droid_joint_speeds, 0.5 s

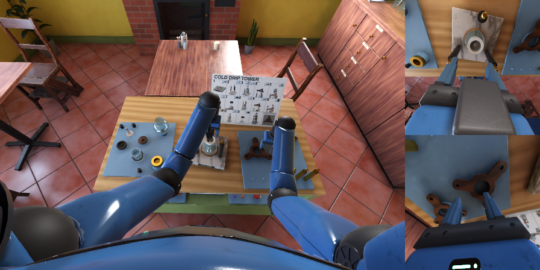R joints 12 19 77 1 -90 -4, 567 -312 112, 10 0 -99, 14 99 2, 50. L joints -25 29 83 -1 -108 16, 561 -3 227, 6 -1 -100, -16 -99 0, 67. Torso joints 784. Base. Head 3 57. Camera 101 2 917, 54 3 -84, 5 -100 0

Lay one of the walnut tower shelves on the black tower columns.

[0.42, 0.14, -0.45, 0.16, 0.48, -0.71, 0.47, 0.00, -0.74, 0.86, 0.01, 0.24, 0.00, 0.29, 0.000, 0.000, 0.000, 0.000, 0.00, 0.00]
